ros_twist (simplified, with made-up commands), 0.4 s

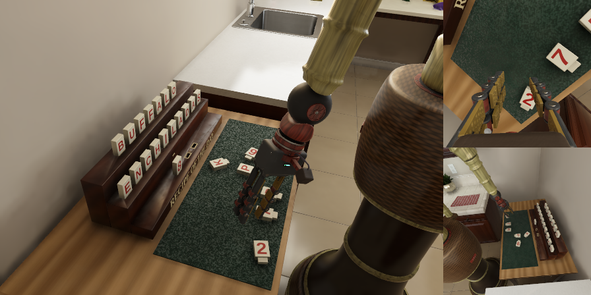R 300 494 85, 17 28 -95, -48 -82 -33, 42. Camera 76 970 645, 45 -67 -60, -81 -59 5

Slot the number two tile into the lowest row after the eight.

twist: {linear: {x: -0.083, y: 0.021, z: -0.047}, angular: {x: -0.03, y: 0.89, z: -0.69}}
gripper: {position: 0.042}
